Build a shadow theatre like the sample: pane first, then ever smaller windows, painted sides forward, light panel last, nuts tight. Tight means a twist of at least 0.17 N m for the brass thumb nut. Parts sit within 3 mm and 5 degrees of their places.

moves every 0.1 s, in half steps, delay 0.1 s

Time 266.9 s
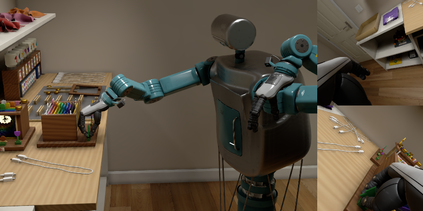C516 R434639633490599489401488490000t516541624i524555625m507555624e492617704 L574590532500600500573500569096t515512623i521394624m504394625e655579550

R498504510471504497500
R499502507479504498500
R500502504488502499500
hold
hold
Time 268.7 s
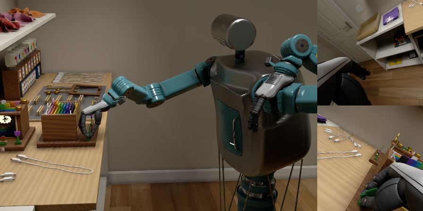C516 R434640634485595474402483493000t516541624i524555625m506554624e494624712 L574590532500600500573500569096t515512623i521394624m504394625e655579550

R500512500500500504500
R500512500500500504500
R500512500500500504500
R500514500500500504500t500515495
R500514500499500503500t500511496i499495498m500496498
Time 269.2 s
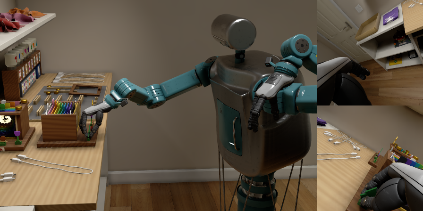C516 R434640634480594474403477492000t516541624i524555625m506554624e494625713 L574590532500600500573500569096t515512623i521394624m504394625e655579550

R498514501t500504499i500498500m500499500
Rt500499500i500501500m500501500
Rt500499500i500501500
Rt500499500i500502500m500502501
Rt500498499i500503500m500503501
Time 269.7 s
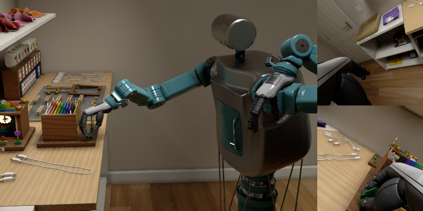C516 R434640634480594473403477492003t516538625i524557625m506555623e494625713 L574590532500600500573500569096t515512623i521394624m504394625e655579550

Rt500497500i500503500m500505502
Rt500497500m500506502
Rt500498500m500506503
Rm500507503
hold
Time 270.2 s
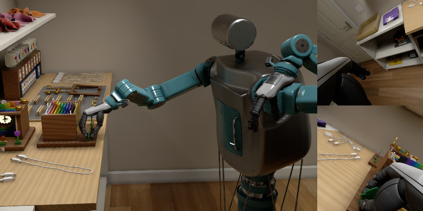C516 R434640634480594473403477492007t516535624i524559625m506556622e495625713 L574590532500600500573500569096t515512623i521394624m504394625e655579550

Rm500508504
Rt500501500
Rm500508504
hold
Rt500499500m500503502
R500498500503500501500t500499500m500496499
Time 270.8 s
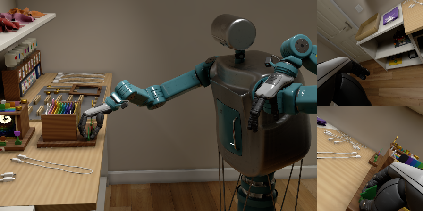C516 R434642634481594474403478492011t516535624i524559625m506564626e495626713 L574590532500600500573500569096t515512623i521394624m504394625e655579550

R500498500507502501500m500495499
R499498498509502500500m500496499
R501496497511502499500m500497499
R501496497511500499500
R501498497510500502500
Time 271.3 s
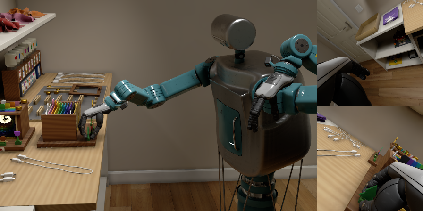C516 R434641634480596481403479492010t516534624i524559625m506559625e494623710 L574590532500600500573500569096t515512623i521394624m504394625e655579550

R499500498510502502500m500498499
R499498498509502500500m500499499
R501498497509500500500
R502498499511500499500m500501500
R500498500511502499500
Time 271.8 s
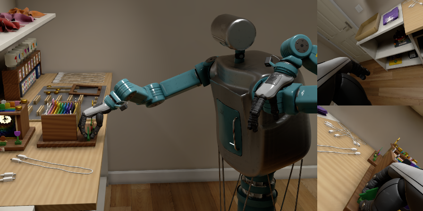C516 R434640634480598491403479491009t516534624i524559625m506558624e493621707 L574590532500600500573500569096t515512623i521394624m504394625e655579550

R499498498509502500500m500502501
R501498497509502500500
R499498498509502500500
R499498498509500500500
R499498498509500500500
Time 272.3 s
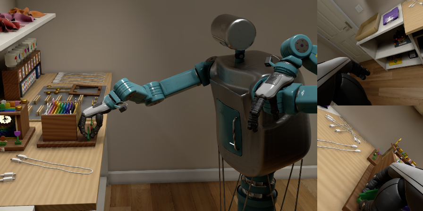C516 R434640634481598498402481491010t516534624i524559625m506559625e493618703 L574590532500600500573500569096t515512623i521394624m504394625e655579550

R502498499511502499500
R502498499511502499500e498484487
R499498498509502500500
R499498498509502500500
R501498497509500500500
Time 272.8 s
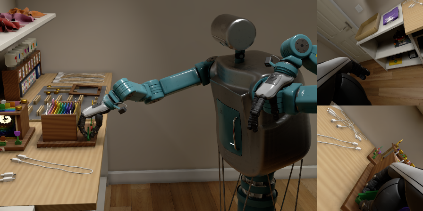C516 R434639634481598507402482490010t516534624i524559625m506559625e492615699 L574590532500600500573500569096t515512623i521394624m504394625e655579550

R499498498509500500500
R500498500509502500500
R502498499509502500500
hold
hold
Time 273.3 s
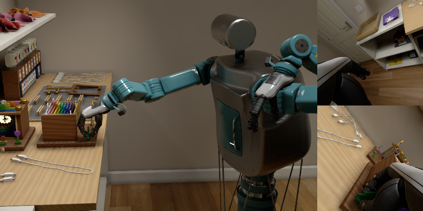C516 R434639634482597516402483490010t516534624i524559625m506559625e493613696 L574590532500600500573500569096t515512623i521394624m504394625e655579550

hold
Rt499505500i500495500m500496500
hold
Rt500505500i500495500m500496500
Rt500505500i500499500m500495500
R500504500t500502500i500499500m501500500
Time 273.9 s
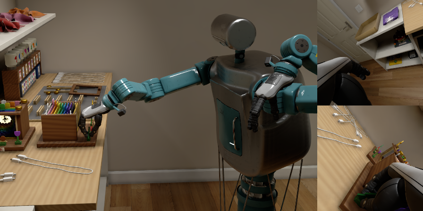C516 R434639634482597516402483490002t515539625i524556626m506556625e493613696 L574590532500600500573500569096t515512623i521394624m504394625e655579550

R500508500t501506497i499496498m500498498
R500510500t500503499i499498499m500499499
Rt500499500i500500501m499500500
R500504500t500498501i500501501m500501501
Rt500497500i500502500m500502500
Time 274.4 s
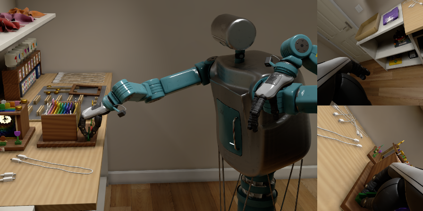C516 R434640634482597516402483490002t515539625i524556626m506556625e493614696 L574590532500600500573500569096t515512623i521394624m504394625e655579550

Rt500497500i500503499m500502500
Rt500496500i500504500m500503500
Rt500495500i500505500m500503500
hold
Rt501498500i500501500
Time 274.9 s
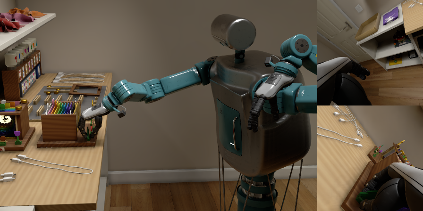C516 R434640634482597516402483490012t515534625i524561626m506560625e493614696 L574590532500600500573500569096t515512623i521394624m504394625e655579550

Ri500499500
hold
hold
hold
hold
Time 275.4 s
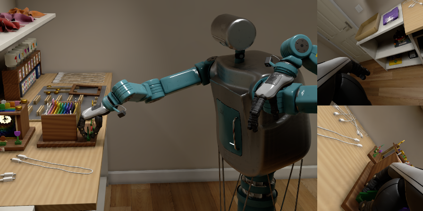C516 R434640634482597516402483490013t515532625i524561626m506561625e493614696 L574590532500600500573500569096t515512623i521394624m504394625e655579550

R500498500
hold
hold
hold
R500500500494498501500
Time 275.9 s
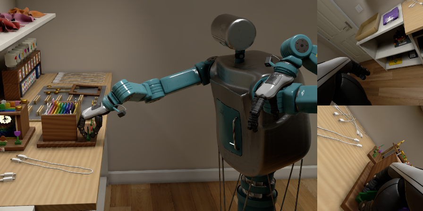C516 R434640634482597516402483490013t515532625i524561626m506561625e493614696 L574590532500600500573500569096t515512623i521394624m504394625e655579550

R500498500487498502500
R500498504485498501500
R500498504484498499500
R499498503482498500500
R501498502482498500500
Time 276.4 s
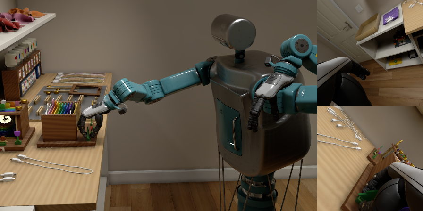C516 R434639634481598504402481491013t515532625i524561626m506561625e492617702 L574590532500600500573500569096t515512623i521394624m504394625e655579550

R501498502482498500500
R501498502484498499500
R502498504484496499500
R502498504482498500500
R499498503482498500500
